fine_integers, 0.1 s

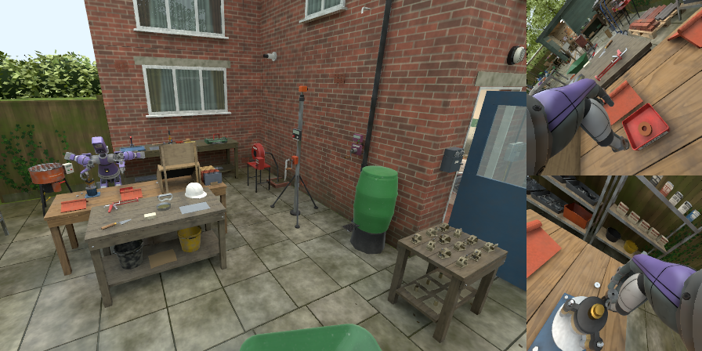R 493 -177 978, 0 0 -100, -8 -100 0, 19, tips 15 29 124, 24 63 125, 6 64 125, -10 40 59. L 495 231 1003, 3 9 -100, -100 -1 -3, 49, tips 15 -3 124, 15 -90 125, 6 -44 74, -10 -40 66. Base. Camera 4045 543 2097, -85 40 -34, 42 91 1
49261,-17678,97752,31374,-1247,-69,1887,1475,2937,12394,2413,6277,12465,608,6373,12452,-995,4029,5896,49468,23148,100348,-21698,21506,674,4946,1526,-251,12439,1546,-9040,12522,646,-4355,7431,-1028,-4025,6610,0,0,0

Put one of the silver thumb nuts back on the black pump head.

49261,-17677,97752,31281,-2751,-70,2106,1451,2891,12395,2413,6477,12465,608,6573,12452,-995,4032,6012,49444,23118,100359,-21699,21511,669,4941,1523,-263,12441,1550,-9060,12521,644,-4363,7431,-1030,-4025,6620,-8,11,0
